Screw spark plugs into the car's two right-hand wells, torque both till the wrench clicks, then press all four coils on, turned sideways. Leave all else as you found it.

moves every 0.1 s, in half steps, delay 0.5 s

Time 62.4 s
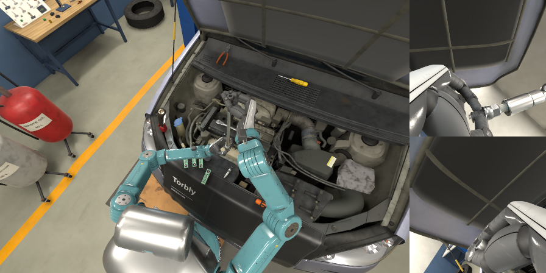C562 R515614349429500571571500571000t516544623i517552624m507545562e558675266 L523705345550446432437531429001t518466607i519444608m506455563e416739346

hold
L500498500
hold
hold
L499494498
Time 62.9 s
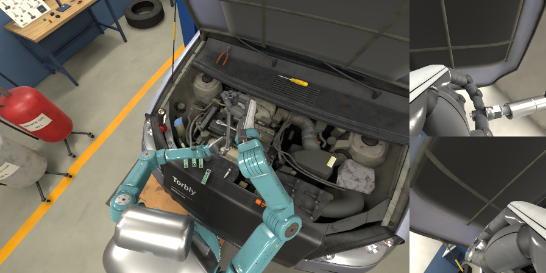C562 R515614349429500571571500571000t516544623i517552624m507545562e558675266 L523704344550446432437531429002t518467607i524445608m506455563e415739346

L499492498
Lt502490494i496509494
Lt503491495
L502496499i499509495
Li502508495
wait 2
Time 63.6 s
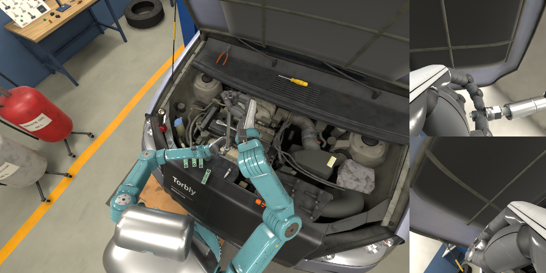C562 R515614349429500571571500571000t516544623i517552624m507545562e558675266 L522703344550446432437531429002t518467607i524445608m506455563e415739346

L500496500
L500494500
L499494498
hold
hold
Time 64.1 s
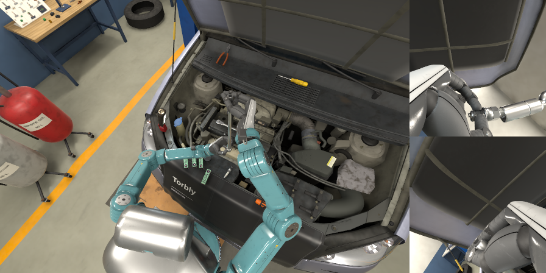C562 R515614349429500571571500571000t516544623i517552624m507545562e558675266 L522703344550446432437531429002t518466606i519443609m506455563e415738347

Lt503493497
hold
hold
L502500499
L502502499
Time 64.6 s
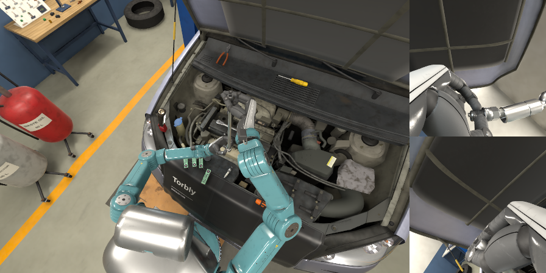C562 R515614349429500571571500571000t516544623i517552624m507545562e558675266 L522702344550446432437531429002t518466606i519443609m506455563e415738347

L499504498490500501500
L497506500483500502500
L497506497479498500500
L497506497479498500500
L497504497479498500500
L497502497479498500500
L497502497479498500500
L497502497479500500500
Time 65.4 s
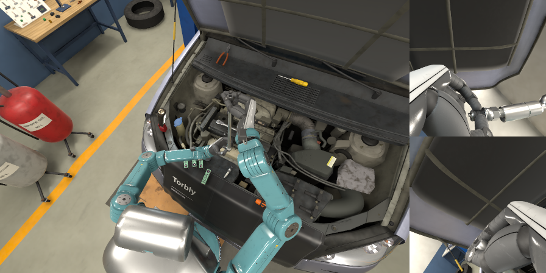C562 R515614349429500571571500571000t516544623i517552624m507545562e558675266 L522703344550441436437525427002t518466606i519443609m506455563e414740345

L497502497479500500500
Rt506534479 L497502497477498501500
L496502498477498501500
L496500498479498500500
L497500497479498500500
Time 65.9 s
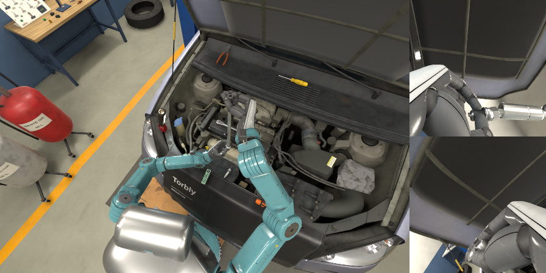C562 R515614349429500571571500571000t516544623i517552624m507545562e558675266 L521704344551430450438511422002t518466606i519443609m506455563e414748340

L497500497479498500500
L497498497477498498500e513538448
L497498497477498498500
Ri508466477 L497498497477498501500e523538435
L499498498480498502500
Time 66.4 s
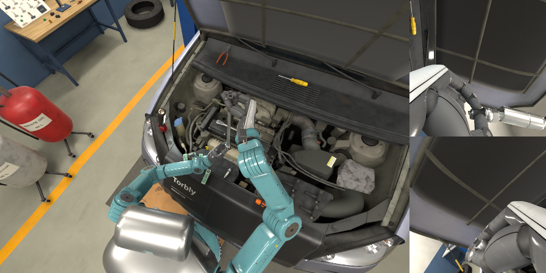C562 R515614349429500571571500571000t516544623i517552624m507545562e558675266 L520704344551422465439495421002t518466606i519443609m506455563e414757332

L499498498487500501500t504494499i502510493
hold
hold
hold
hold
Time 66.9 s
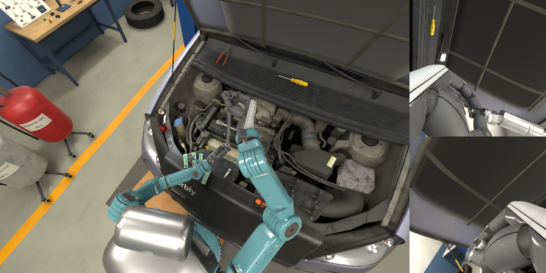C562 R515614349429500571571500571000t516544623i517552624m507545562e558675266 L520704344552416482440480422002t517466605i519442609m506455563e417767318

L503502500e496494511
L503504500e493492514
L501504502e495496510
Le497500503
hold
hold
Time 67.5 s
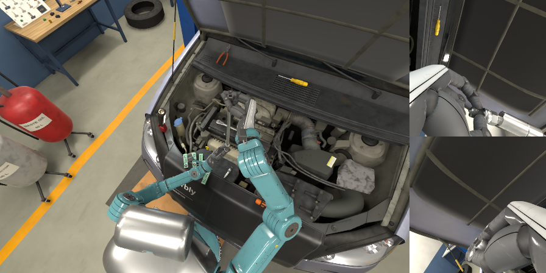C562 R515614349429500571571500571000t516544623i517552624m507545562e558675266 L519704344552416485440477423002t517466605i521442609m506455563e419769313

hold
L500504500
L500506500
hold
Rt506534480
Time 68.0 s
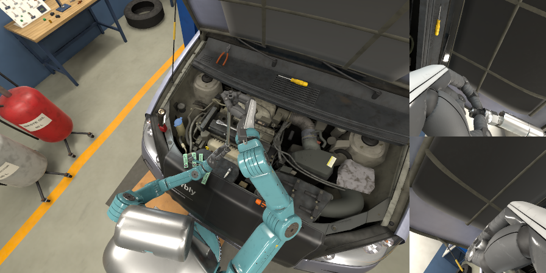C562 R515614349429500571571500571000t516544623i517552624m507545562e558675266 L520705344551416485440477423002t517466606i521442609m506455563e418768315

L501502502
hold
hold
hold
hold
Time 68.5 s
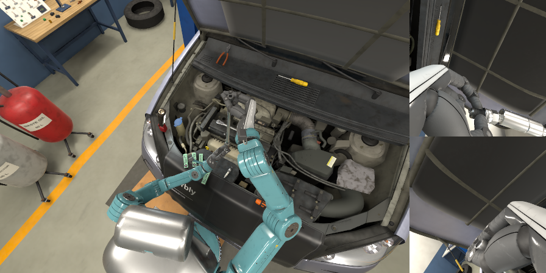C562 R515614349429500571571500571000t516544623i517552624m507545562e558675266 L519705344552416485440477423002t518466606i521443608m506455563e418768315

L500502500
L500504500
hold
hold
L502502499
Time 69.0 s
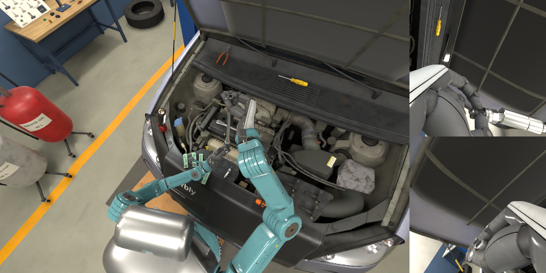C562 R515614349429500571571500571000t516544623i517552624m507545562e558675266 L520706344552416485440477423002t518466606i521443608m506455563e418768315

hold
hold
hold
L500504500
L500506500
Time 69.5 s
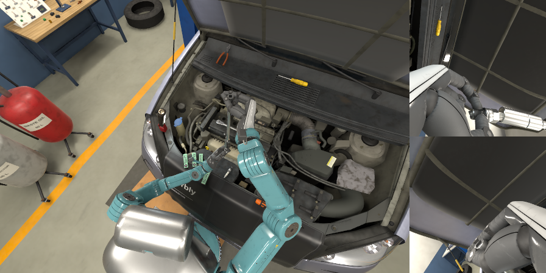C562 R515614349429500571571500571000t515544623i517552624m507545562e558675266 L520706344552416485440477423002t519466606i521443608m506455563e417768315

hold
hold
L500502500
hold
hold
L500502500
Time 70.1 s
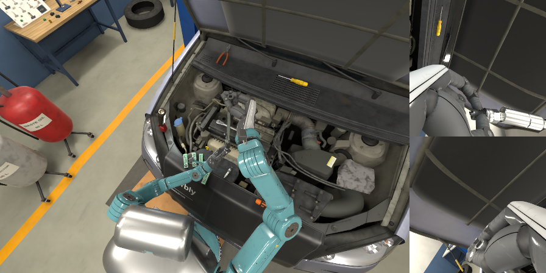C562 R515615349429500571571500571000t515544623i517552624m507545562e558675266 L520707344552416485440477423002t519467607i521444608m506455563e417768316

L500504500t501495497i499506497
Lt500495498i499505498
Rt508534480 Lt500494497i499505497
Lt500493496i501506496
Lt500492496i501507496
hold
Li501508495
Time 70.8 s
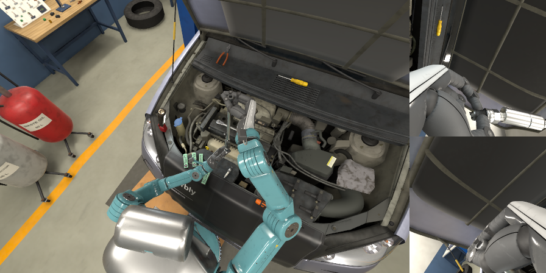C562 R515615349429500571571500571000t515544623i517552624m507545562e558675266 L520707344552416485440477423002t520467607i520444608m506455563e417768316

hold
hold
L499498498
L499496498
L500496500
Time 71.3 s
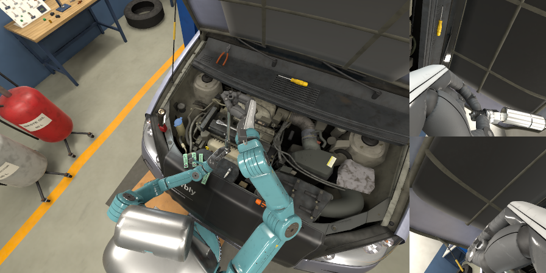C562 R515614349429500571571500571000t515544623i517552624m507545562e558675266 L520707344552416485440477423002t519467607i518444608m506455563e417768316

hold
hold
hold
hold
L500496500
L500494500
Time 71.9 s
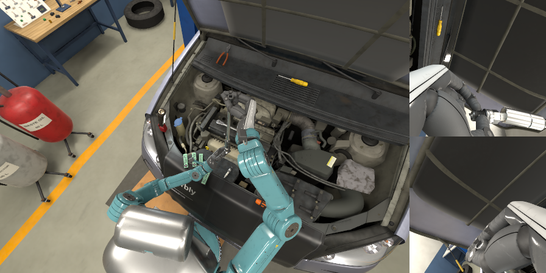C562 R515614349429500571571500571000t516544623i517552624m507545562e558675266 L520707344552416485440477423003t519467607i518443608m506455563e417768316

L499494498
hold
hold
L501498502
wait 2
L500498500
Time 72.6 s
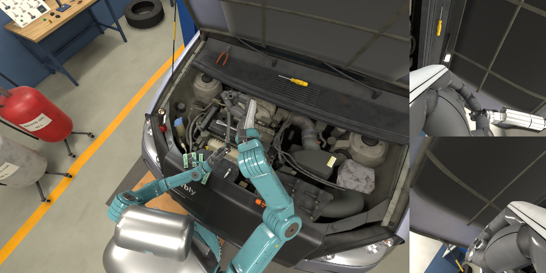C562 R515614349429500571571500571000t516544623i517552624m507545562e558675266 L520706344552416485440477423003t519467607i518443608m506455563e418768315

hold
hold
L500496500
L500494500
L500494500
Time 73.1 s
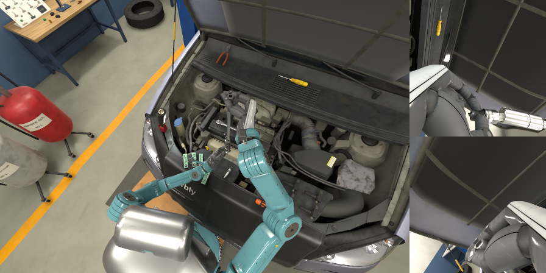C562 R515614349429500571571500571000t516544623i517552624m507545562e558675266 L520706344552416485440477423002t518467607i519444608m506455563e418768315

hold
hold
hold
hold
L505500506503498495500
L508502506506500489500e510490518
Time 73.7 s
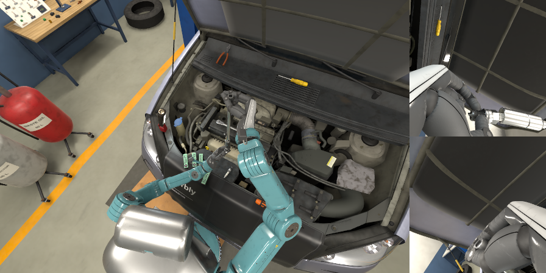C562 R515614349429500571571500571000t517544623i517552624m507545562e558675266 L519705344552416485440477423002t518467607i518443608m506455563e418768315

L511502504508502485500e511480533
L508502503508502485500
L507500505509500486500
L508500506509500486500t500492496i502508497
L510498505509502486500
L508498503508502488500
L504498502506500492500
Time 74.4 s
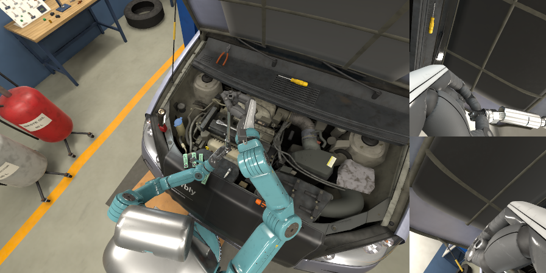C562 R515614349429500571571500571000t516544623i517552624m507545562e558675266 L521706345546413482439484422002t519467607i519443608m506455563e419766319

hold
L500498500500500500500
hold
hold
L500496500
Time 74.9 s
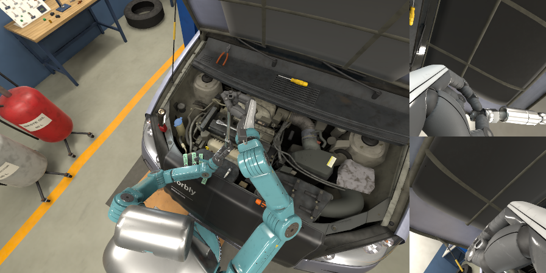C562 R515614349429500571571500571000t516544623i517552624m507545562e558675266 L522706346534410474437499422002t518467607i520444608m506455563e423760327

L500494500
L499494498
hold
hold
hold
L500494500
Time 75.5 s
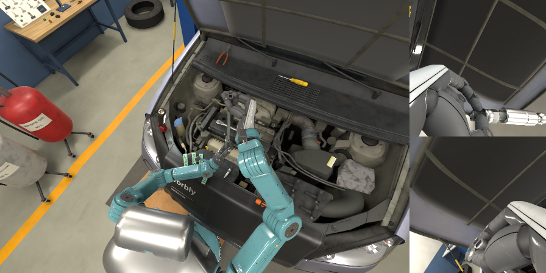C562 R515614349429500571571500571000t516544623i517552624m507545562e558675266 L522706346533409473437500422002t518467607i520444608m506455563e424759327

L500490500
hold
hold
hold
L502494499
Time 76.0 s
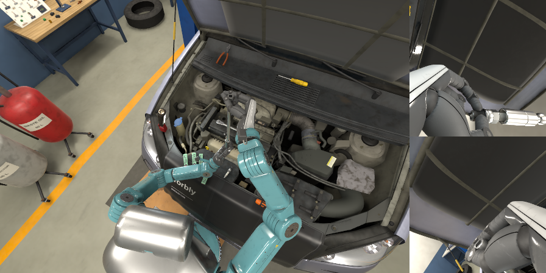C562 R515614349429500571571500571000t516544623i517552624m507545562e558675266 L522705346533409473437500422002t518467607i520444608m506455563e424759327

L502490499
hold
Rt506534480
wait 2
L500494500
L500490500
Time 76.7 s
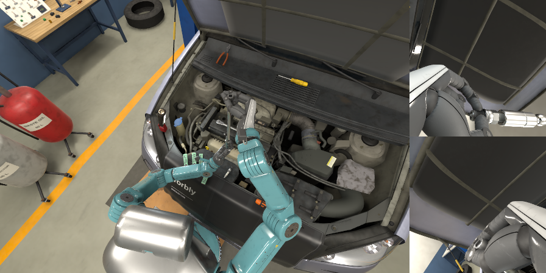C562 R515614349429500571571500571000t517544623i517552624m507545562e558675266 L522704346533409473437500422002t518467607i520444609m506455563e424759327

hold
hold
Rt505534480
Lt503493497i500508495
hold
